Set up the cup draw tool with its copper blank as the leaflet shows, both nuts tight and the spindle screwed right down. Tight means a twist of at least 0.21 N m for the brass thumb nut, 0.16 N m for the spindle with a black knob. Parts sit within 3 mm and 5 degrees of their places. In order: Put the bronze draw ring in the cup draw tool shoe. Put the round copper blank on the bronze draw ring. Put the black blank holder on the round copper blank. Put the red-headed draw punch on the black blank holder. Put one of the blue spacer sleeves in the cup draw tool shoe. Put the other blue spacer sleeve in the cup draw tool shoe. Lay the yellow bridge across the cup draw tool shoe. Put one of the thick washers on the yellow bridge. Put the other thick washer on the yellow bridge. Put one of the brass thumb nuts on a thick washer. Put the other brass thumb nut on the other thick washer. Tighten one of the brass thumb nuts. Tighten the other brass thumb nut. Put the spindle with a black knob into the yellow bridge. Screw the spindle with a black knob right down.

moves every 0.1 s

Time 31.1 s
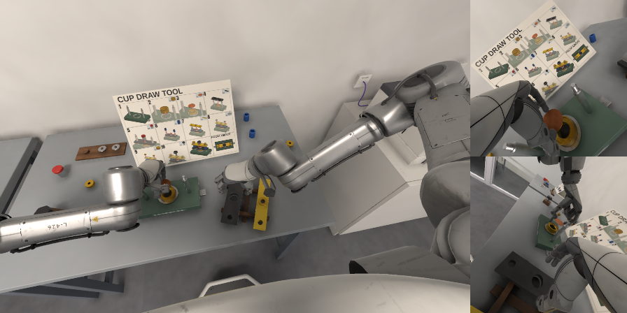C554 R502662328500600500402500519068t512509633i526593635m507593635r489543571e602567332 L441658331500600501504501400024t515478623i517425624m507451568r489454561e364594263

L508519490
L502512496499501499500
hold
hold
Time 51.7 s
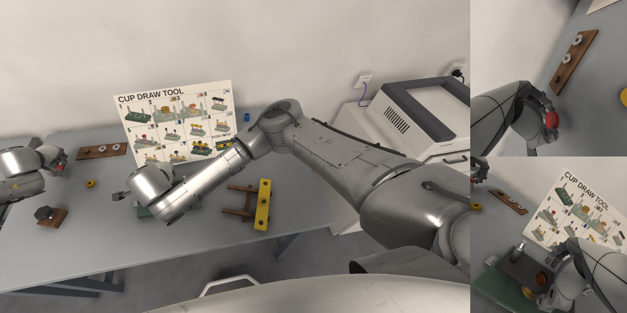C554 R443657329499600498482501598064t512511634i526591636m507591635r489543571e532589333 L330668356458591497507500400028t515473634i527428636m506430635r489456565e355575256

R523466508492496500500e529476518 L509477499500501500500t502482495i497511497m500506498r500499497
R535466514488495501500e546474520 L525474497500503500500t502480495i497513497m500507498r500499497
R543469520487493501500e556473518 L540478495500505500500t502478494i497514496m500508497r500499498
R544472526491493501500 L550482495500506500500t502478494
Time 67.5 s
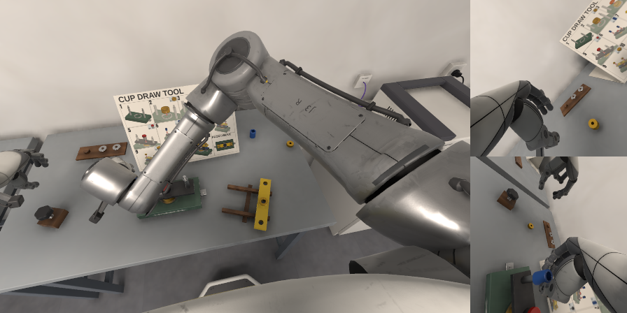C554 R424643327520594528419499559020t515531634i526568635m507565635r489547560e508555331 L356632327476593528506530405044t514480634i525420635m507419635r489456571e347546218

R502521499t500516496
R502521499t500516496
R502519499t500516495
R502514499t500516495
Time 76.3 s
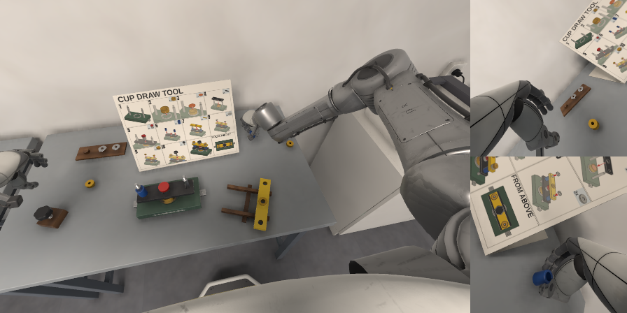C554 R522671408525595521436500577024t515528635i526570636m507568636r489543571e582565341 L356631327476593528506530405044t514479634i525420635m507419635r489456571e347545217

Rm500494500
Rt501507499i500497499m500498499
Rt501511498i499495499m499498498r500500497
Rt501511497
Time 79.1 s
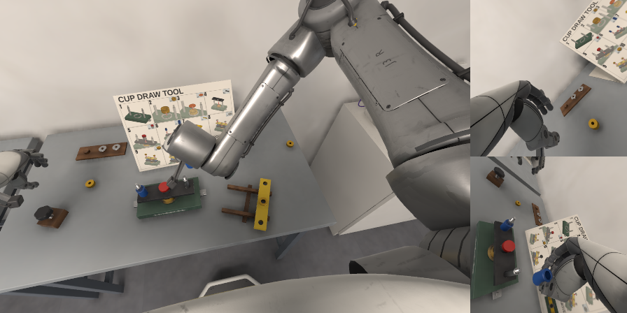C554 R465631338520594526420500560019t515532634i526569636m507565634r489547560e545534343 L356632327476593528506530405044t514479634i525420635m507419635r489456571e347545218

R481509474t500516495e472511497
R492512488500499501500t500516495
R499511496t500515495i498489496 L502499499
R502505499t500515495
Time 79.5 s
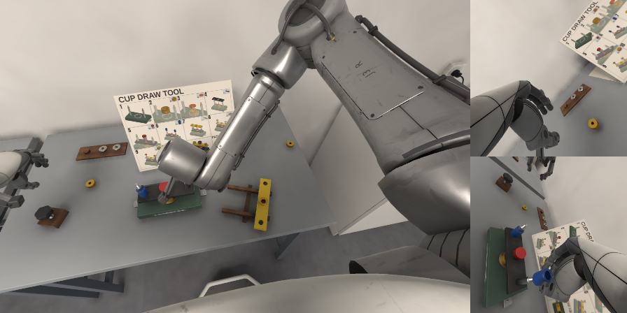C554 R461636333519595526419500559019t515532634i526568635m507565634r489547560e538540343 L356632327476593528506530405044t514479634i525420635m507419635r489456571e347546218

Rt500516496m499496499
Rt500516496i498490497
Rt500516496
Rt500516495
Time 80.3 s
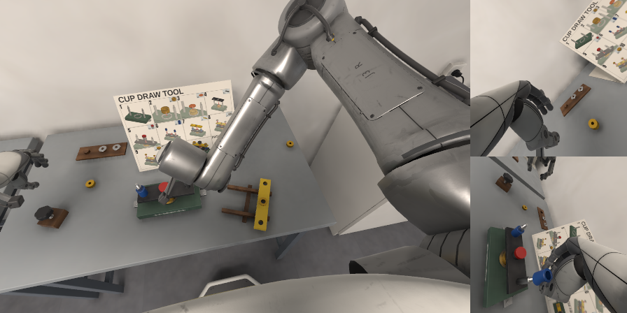C554 R461636333519595526419500559019t516532634i526569635m506565635r489547560e538540343 L356632327476593528506530405044t514479634i525420635m507419635r489456571e347546218

Rt499515496
R501499499500500501500t499515496i498489497
R502499500499500502500t499516496
R503499501498500503500t499516496m500496499
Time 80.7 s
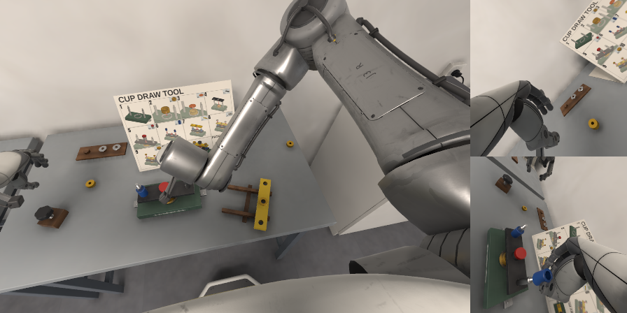C554 R461636333517595525419499559019t515532634i526569635m506565635r489547560e539541343 L356632327476593528506530405044t514479634i525420635m507419635r489456571e347546218

R503500501498500504500t499516496
R503500500498500504500t499515495
R503501500498500504500t499515495
R503502500t498515495
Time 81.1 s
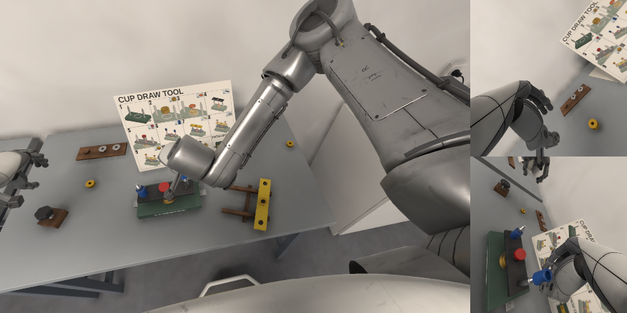C554 R461636334513597523419497559019t516532634i526569635m506565635r489547560e543543344 L356632327476593528506530405044t514479634i525420635m507419635r489456571e347546218

R502506499t498515496
R501511499t498515496
R501515499t498515496e497512501
R501517500500500501500t498515496m500496498e497516501
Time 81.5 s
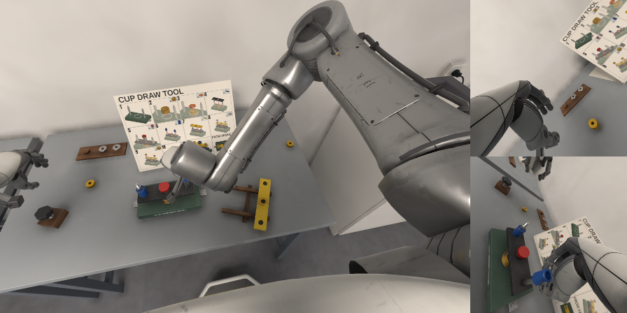C554 R461642334512597522419497559019t515532634i526569635m506565635r489547560e543547344 L356632327476593528506530405044t514479634i525420635m507419635r489456571e347546218

R501520499t498515496e496519499
R502522499t498515495e497520499
R502522499t498516495e498519499
R502521499t498515495
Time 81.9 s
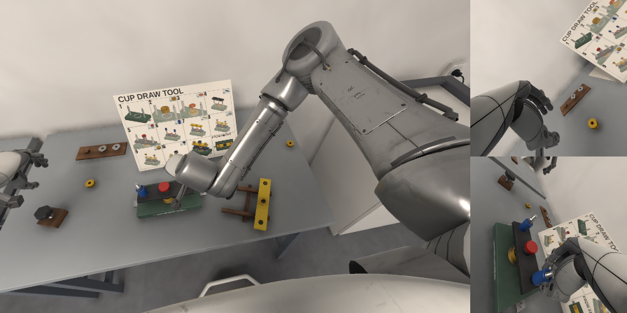C554 R461651334512597522419496559019t516532634i526569635m507565635r489547560e543554344 L356631327476593528506530405044t514479634i525420635m507419635r489456571e347545218

R501514500t498515496
R501508500t497515496
R502503499t497515496
Rt497515496i498489496
Rt497515496
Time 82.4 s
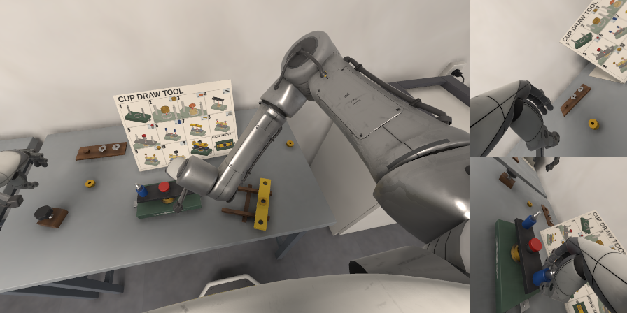C554 R461654334511597522419496559019t515532634i526568635m507565635r489547560e542559344 L356631327476593528506530405044t514479634i525420635m507419635r489456571e347545218

Rt497515496
Rt497515496
Rt497515496
Rt497515496
Rt497515496
Rt497515496
Rt497515496
Rt498508498i499494498m500498499
Rt500499500i500499500m500499500
Ri500501500m500501500
hold
Rt500499500i500501500m500501500
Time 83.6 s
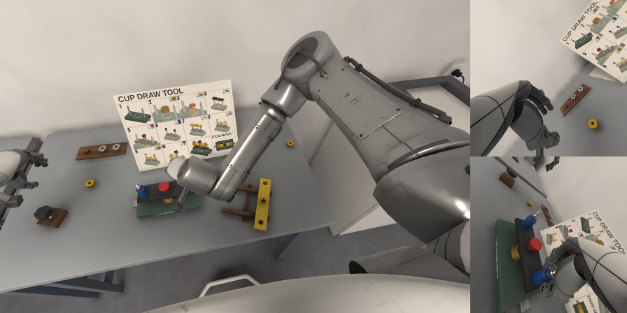C554 R461654334512597522419496559022t515530634i526571635m507566635r489547560e543559344 L356631327476593528506530405044t514479634i525420635m507419635r489456571e347545218

Ri500501500m500502500
Rt499495500i500505500m500505500
Rt499492500i500509500m500511500r500498505
Rt498490500i500510500m500514500r500499506
Rt498491500i500509500m500513500r500499506
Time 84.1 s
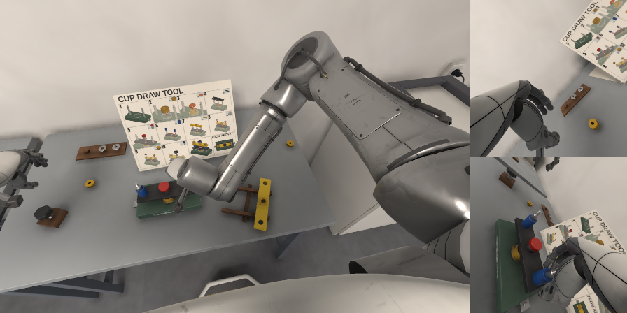C554 R461654334512597522419496559040t514522634i526580635m507577635r489545565e543559344 L356631327476593528506530405044t514479634i525420635m507419635r489456571e347545218

Rt499495500r500499505
Rr500498504
Rr500499503
hold
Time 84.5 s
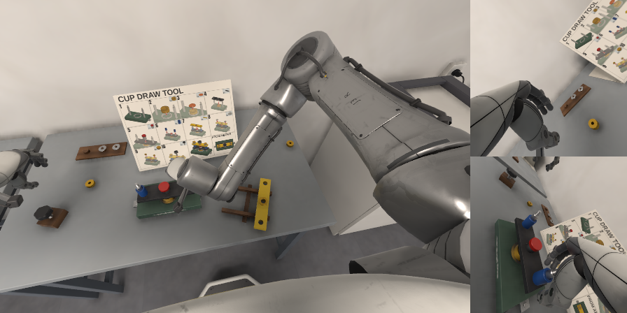C554 R461654334512597522419496559051t513517634i526585635m507585635r489543571e543559344 L356631327476593528506530405044t514479634i525420635m507419635r489456571e347545218

R501494499r500500501
R501484499
R503476503e503477502
R507474511499499500500
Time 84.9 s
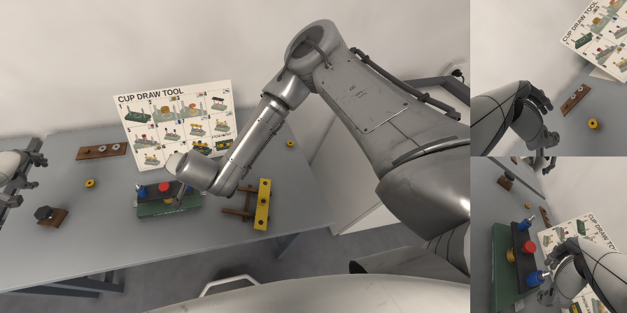C554 R461649334511597522419496559052t513517634i526585635m507585635r489543571e543554344 L356631327476593528506530405044t514479634i525420635m507419635r489456571e347545218

R516480520498496500500
R528491528496494501500
R540501523495492502500e553491502
R548507505495491502500
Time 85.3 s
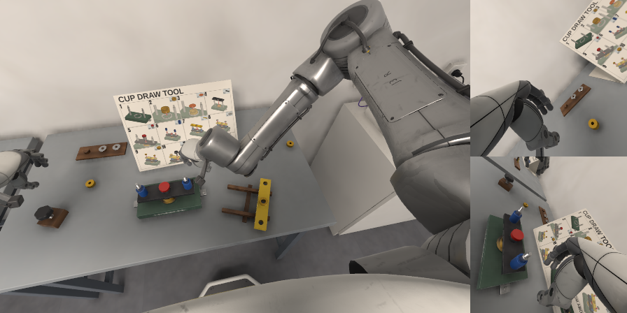C554 R474645344508598518414498551052t513517634i526585635m507585635r489543571e559547345 L356632327476593528506530405044t514479634i525420635m507419635r489456571e347546218

R550509488495491501500
R550510481494491501500
R549509480494491501500e554505490
R550510480495491501500e552504487
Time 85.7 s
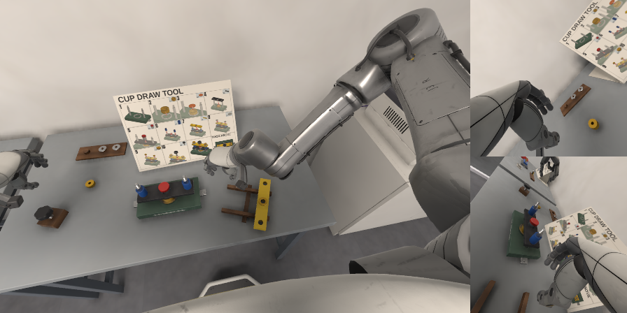C554 R491649337505599512409499541052t513517634i526585635m507585635r489543571e582549342 L356632327476593528506530405044t514479634i525420635m507419635r489456571e347546218

R551511480495491501500e551503483
R551511480494491501500e551503480
R550510480494491501500e549502477
R550510480494491501500e547500475
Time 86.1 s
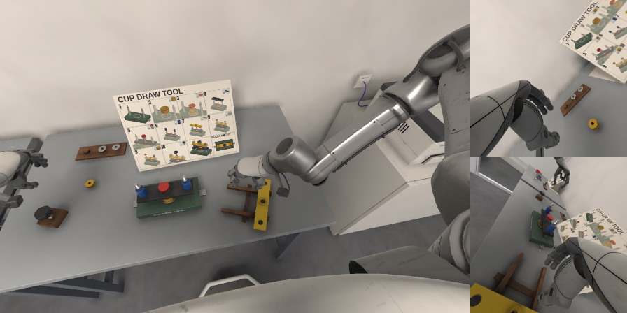C554 R514653328502600505404500527052t513517634i526585635m507585635r489543571e604551333 L356631327476593528506530405044t514479634i525420635m507419635r489456571e346546218

R544512483495492501500e539502475 Le500503502
R535516486496493501500e529507479 Le500504501
R524518491497496501500
R511516496
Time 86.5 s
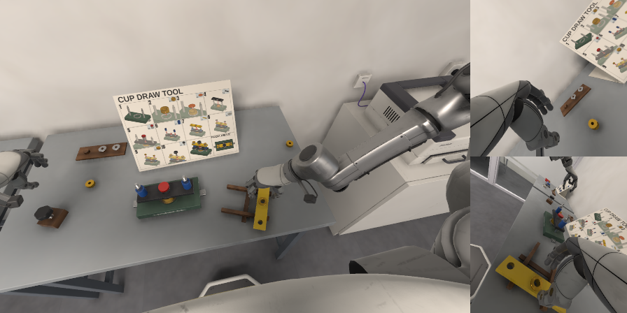C554 R526660323500600501402500519052t513517634i526585635m507585635r489543571e618554324 L356632327476593528506530405044t514479634i525420635m507419635r489456571e346546218

R503511499
hold
hold
hold
hold
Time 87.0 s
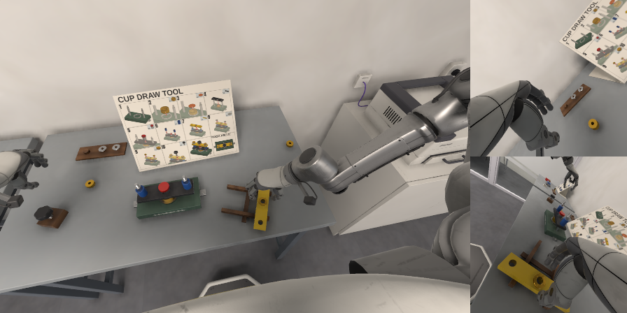C554 R527662323500600500402500519052t513517634i526585635m507585635r489543571e618556323 L356632327476593528506530405044t514479634i525420635m507419635r489456571e346546218

hold
hold
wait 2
R501508499
R501516499500499500500
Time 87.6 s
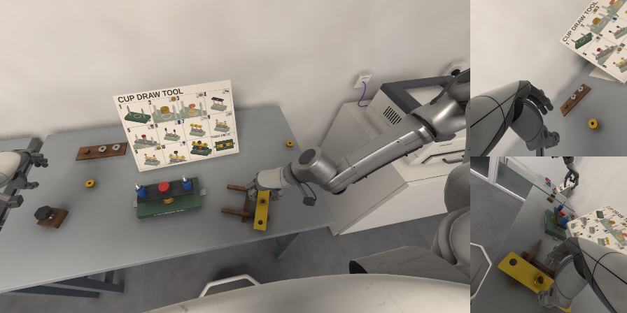C554 R527664323500600500402500519052t513517634i526585635m507585635r489543571e618557323 L356632327476593528506530405044t514479634i525420635m507419635r489456571e346546218

R501518499
R501516499
R501513499
R501510499500500500500
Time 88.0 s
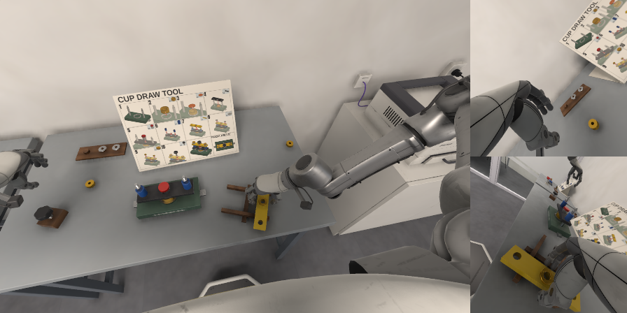C554 R526671323500600500402500518052t513517634i526585635m507585635r489543571e618564323 L356632327476593528506530405044t514479634i525420635m507419635r489456571e346546217

R501506499
hold
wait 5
Rt501503500i500496500m500497500
Rt501505500i500495500m500496500
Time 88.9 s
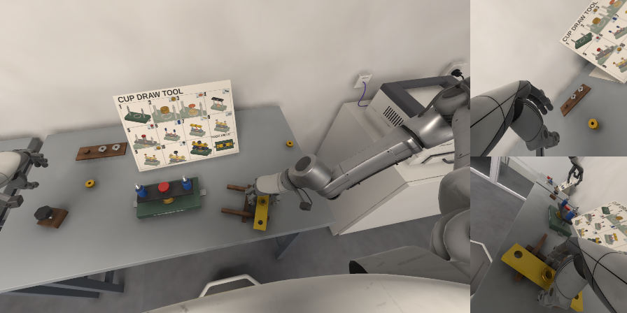C554 R526672323500600500402500518050t513518634i526584635m507584635r489543571e617565323 L356632327476593528506530405044t514479634i525420635m507419635r489456571e346546218

Ri500495500m500495500
Rt501504500i500495500m500496500
Rt501504500i500495500m500496500
Ri500498500m500496500
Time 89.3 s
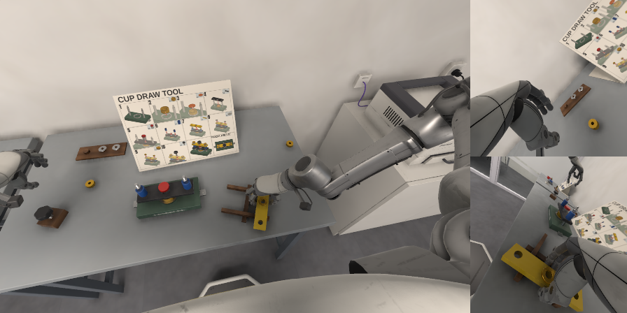C554 R526672323500600500402500518040t514523634i526578636m507579635r489543571e617565323 L356632327476593528506530405044t514479634i525420635m507419635r489456571e346546218

Rt501504500i499500500m500496500
Rt500508499i499495499m500497499
Rt502525493i498486496m500489496r500500497
Rt504540484i498478493m499481492
R501495497t505543482i498476493m499479492r500500497
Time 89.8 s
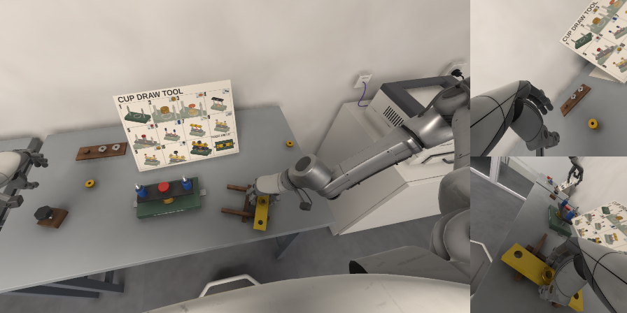C554 R527672323500600500402500518034t515527634i525577635m506577635r489543568e617565323 L356632327476593528506530405044t514479634i525420635m507419635r489456571e346546217

R502487494t505543482i498475493m499478492r500500497
R503483485t505543481r500500497
R505485472t505543481r500500497
R506487466t505543481r500501497e507495495
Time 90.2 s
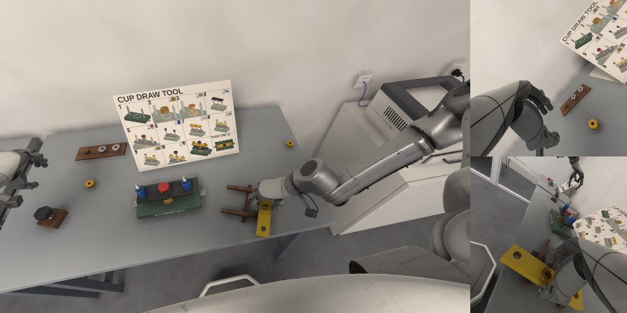C554 R528667315500600500402500518033t515526634i527576636m507576635r489543565e620563321 L356632327476593528506530405044t514479634i525420635m507419635r489456571e346546217

R506490469t505543481i496476492m499478491r500501497
R504493479t505543481r500501497
Rt505543481r500501498
R501497498t505543481
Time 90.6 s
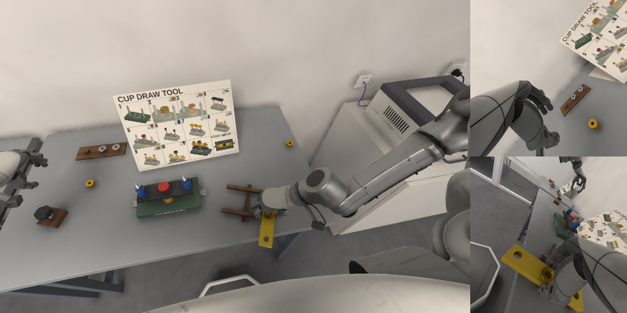C554 R529665308500600500402500518033t515527634i525576636m506576635r489545561e622563319 L356631327476593528506530405044t514479634i525420635m507419635r489456571e346546218

Rt505543481r500501499
Rt504543481r500502499
Rt504543481
Rt504543481
R501497498t504543481
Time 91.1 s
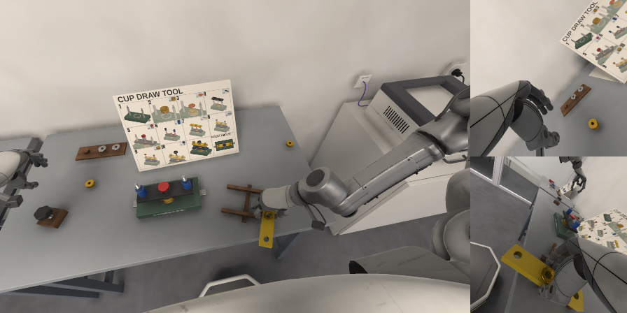C554 R529665308500600500402500518033t515527634i525576636m506576635r489547560e622563319 L356631327476593528506530405044t514479634i525420635m507419635r489456571e346546217

R500498498t504543481
Rt504543481
Rt504543481
Rt504543481
Rt504543481 B500501500
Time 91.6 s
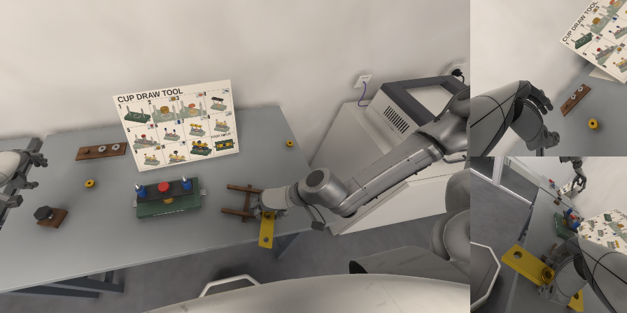C554 R529666308500600500402500518033t515527634i525576636m506576635r489547560e622563319 L356631327476593528506530405044t514479634i525420635m507419635r489456571e346546217

Rt504543481 B497508500
Rt504543481 B493520500
Rt504543481 B488535500
Rt503543481 B484546500
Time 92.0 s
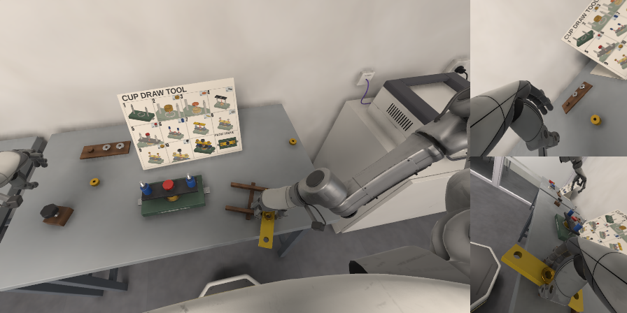C554 R528666307499600500402500518033t515526634i525576636m506576635r489547560e619563318 L355631326475593528506530405044t514479634i525420635m507419635r489456571e344546216

Rt503543481 B481554500
Rt503543481 B480556500
Rt503543481 B481554500
R503498501t503543481 B484545500
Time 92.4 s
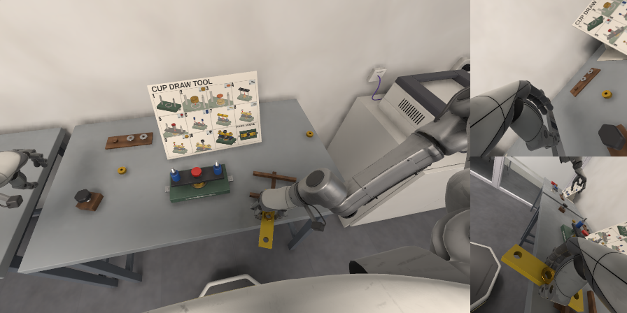C554 R530665308501600500402501518033t515527634i525576636m506576635r489547560e623563320 L356632327476593528506531405044t514480634i525420635m507419635r489456571e348546218

Rt503543481 B488535500
Rt503543481 B493520500
Rt503543481
Rt503543481
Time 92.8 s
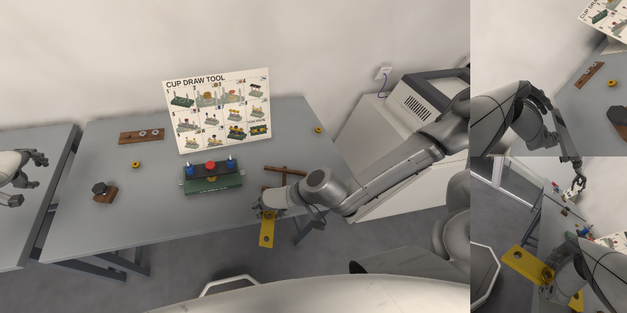C554 R530666309501600500402501518033t515527634i525576636m506576635r489547560e624563320 L357632328476593528506530405044t514480634i525420635m507419635r489456571e348546219

Rt503543481
Rt503543481i498476492
Rt502543481
Rt502543481
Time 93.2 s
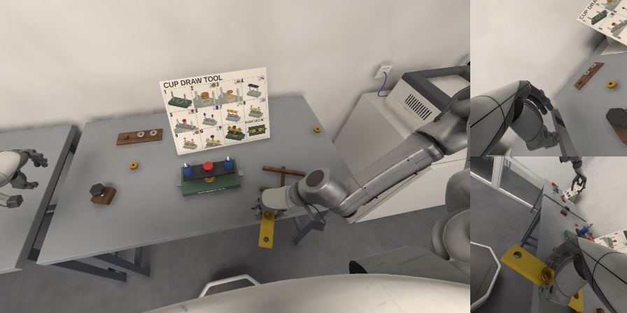C554 R529666308500600500402500518033t515526634i526576636m506576635r489547560e621563319 L355631327476593528506530405044t514479634i525420635m507419635r489456571e346546217

Rt502543481
Rt502543481
Rt502543481
Rt502543481
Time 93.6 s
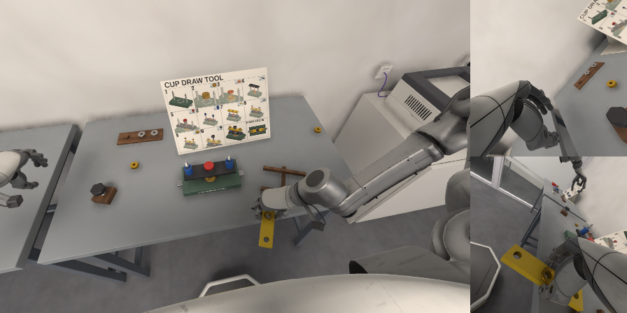C554 R529666308500600500402500518033t515526634i526576636m507576635r489547560e622563319 L356631327476593528506530405044t514479634i525420635m507419635r489456571e346546217

R500496499t502543481
R492491505500505500500t502543481
R484485512500511500500t502543481
R477480518500516500500t502543481
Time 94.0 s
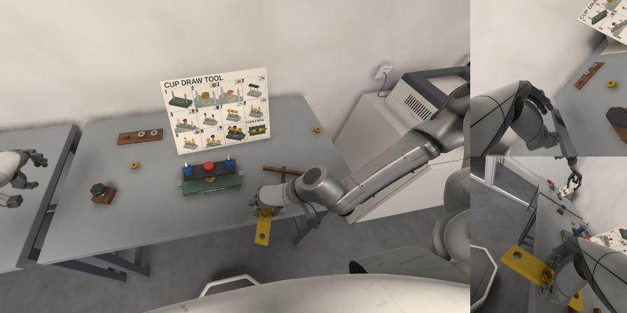C554 R526663311500600500403500526033t515526634i526576636m507576635r489547560e620563321 L356631327476593528506530405044t514479634i525420635m507419635r489456571e346546218

R473477522501518500500t502543481
R471476523501519500500t502543481
R471476523501520500500t502543481e473495520
R471476522501520500500t502543481e471493521
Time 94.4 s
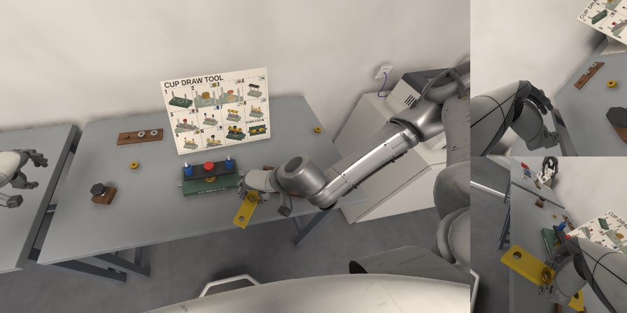C554 R514655320501600499414501551033t515526634i526576636m507576635r489547560e610562328 L356631327476593528506530405044t514479634i525420635m507419635r489456571e346546217

R470475523501519501500t502543481e469494519
R471475523501519501500t502543481e467493518
R471475523501520500500t502543481
R471475523501520500500t502543481
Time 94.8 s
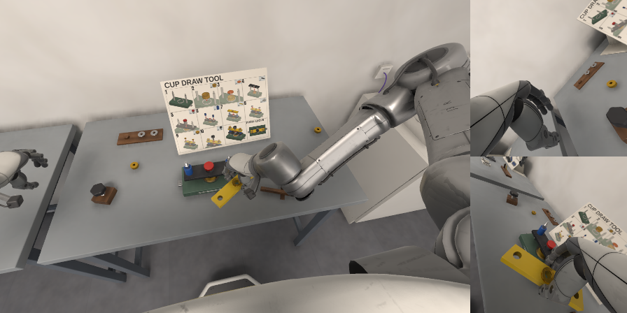C554 R502647330500600499432501573033t515526634i526576636m507576635r489547560e597560336 L356632327476593528506530405044t514479634i525420635m507419635r489456571e347546217

R471475524501520500500t502543481
R471475524501519500500t502543481e461489514
R471476523501519500500t502543481e459488513
R471479523501520500500t502543481e458490511
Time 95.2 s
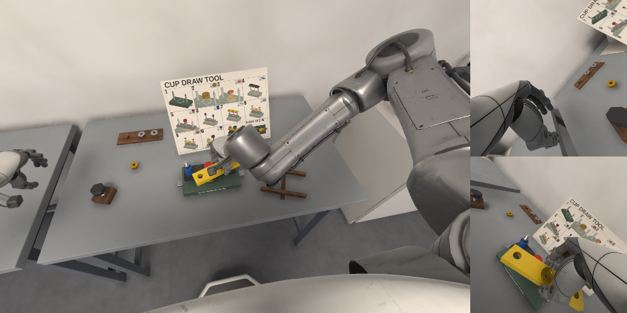C554 R490638340500600499455501589033t515526634i526576636m507576635r489547560e582556342 L356631327476593528506530405044t514479634i525420635m507419635r489456571e347545217

R472484523501519501500t501543481e460495508
R475492521502517501500t501543481e464503505
R480501516501514500500t501543481e467509503
R488507510501509500500t501543481e478511501
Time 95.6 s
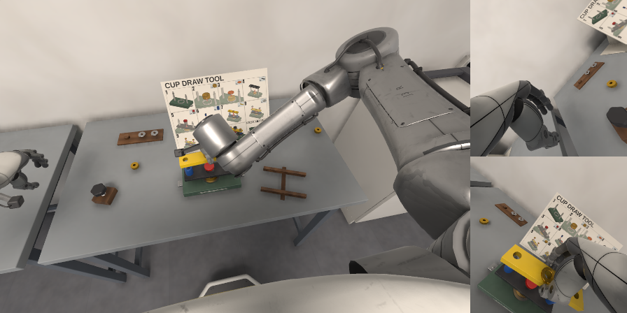C554 R480637348500600499476501597033t515526634i526576636m507576635r489547560e568557344 L356632327476593528506530405044t514479634i525420635m507419635r489456571e347546217

R496510504t501543481e490511500
R501506500501501501500t501543481e497505500
Rt501543481e498502500
Rt501543481
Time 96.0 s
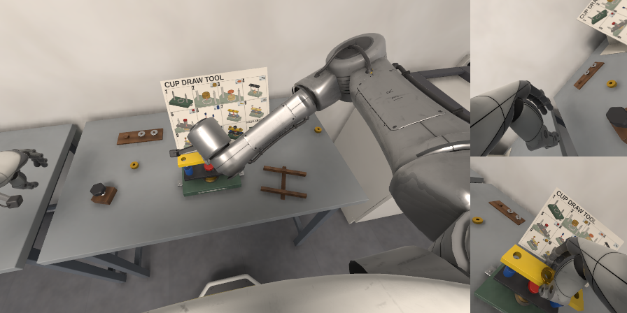C554 R478640350500600500482500598033t515526634i526576636m507576635r489547560e565560344 L356631327476593528506530405044t514479634i525420635m507419635r489456571e347545217

Rt501543481
Rt501543481
Rt501543481
Rt501543481
Rt501543481
Rt501543481
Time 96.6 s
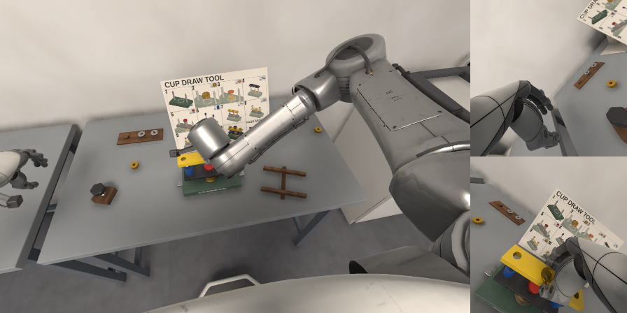C554 R478640350500600500482500598033t515526634i526576636m507576635r489547560e565560344 L356631327476593528506530405044t514479634i525420635m507419635r489456571e347546217

Rt501543481
Rt501543481
Rt501543481
Rt501543481
R502495499t501543481
Rt501543481
Rt501543481
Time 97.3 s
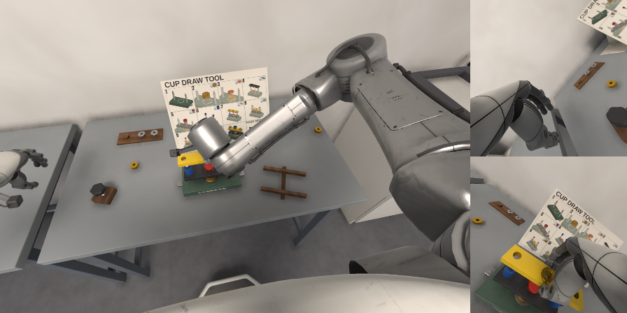C554 R478640350500600500482500598033t515526634i526576636m507576635r489547560e565560344 L356631327476593528506530405044t514479634i525420635m507419635r489456571e347546217

Rt501543481
Rt501543481
R502497500t501543481
R504498500500500502500t500543481
R505499500500501503500t500543481
R505502500t500543481
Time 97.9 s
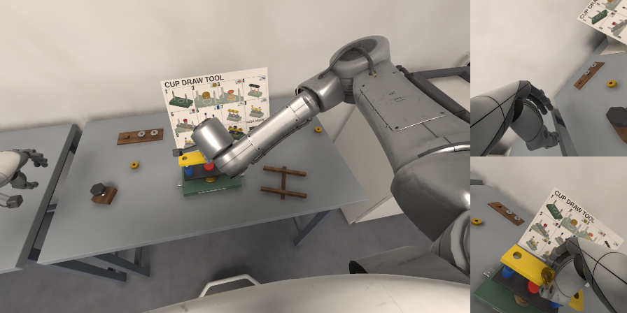C554 R479641351497600500482500598033t515526634i526576636m507576635r489547560e567560344 L356631327476593528506530405044t514479634i525420635m507419635r489456571e347546217

R503505499500500501500t500543481
R501507498t500543481e497507499
R500508499t500543481e496507499
R501509499t500543481e497507499
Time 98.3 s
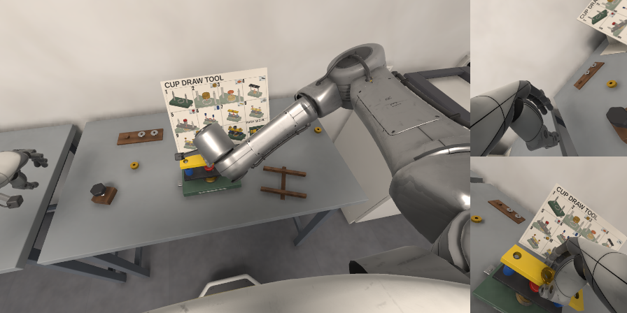C554 R479645351497600500482500598033t515526634i526576636m507576635r489547560e567564343 L356632327476593528506530405044t514479634i525420635m507419635r489456571e347546217

R502510499t500543481e498508499
R502509499t500543481e498507499
R502505499t500543481m499478490e498506499
Rt500543481e499501500
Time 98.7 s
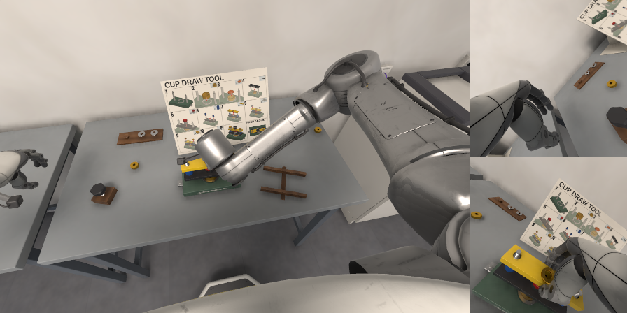C554 R479649351497600500482500598033t515526634i526576636m507576635r489547560e567567343 L356631327476593528506530405044t514479634i525420635m507419635r489456571e347546217

Rt500543481
Rt500543481
Rt500543481
Rt500543481
Rt500543481
Rt500543481
Rt500543481
Rt500543481
Rt500543481
R502500499t499525493i499487497m500488496 L505501505
